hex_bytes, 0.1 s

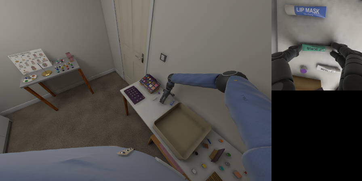R 357 946 657, -1 100 -1, -67 -1 -75, 94, tips 0 -59 176, 15 57 178, -15 57 178. Base. Camera 967, 0 76 65, 100 0 0

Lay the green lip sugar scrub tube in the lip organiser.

8008008008008008007DF8008008008008008008007EF7FF800800800
